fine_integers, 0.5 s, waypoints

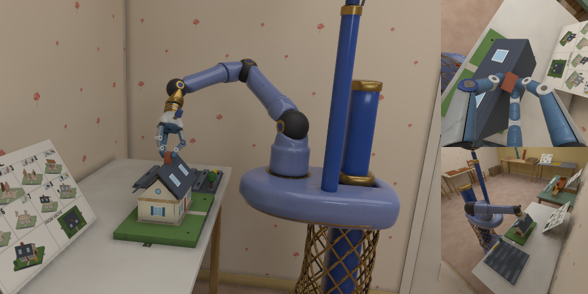R 480 139 207, 0 58 -81, 100 1 0, 10, tips 0 -27 146, 6 3 144, -4 3 145. Base. Camera 161 1259 522, 12 -96 -24, -99 -13 5
48004,13925,20745,-18496,-18778,-6023,1038,0,-2717,14610,618,347,14418,-427,315,14507,0,0,0

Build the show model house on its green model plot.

48399,13986,19684,-18315,-18752,-5667,1256,0,-839,13819,-1328,-809,12966,1639,-964,12844,2,24,0
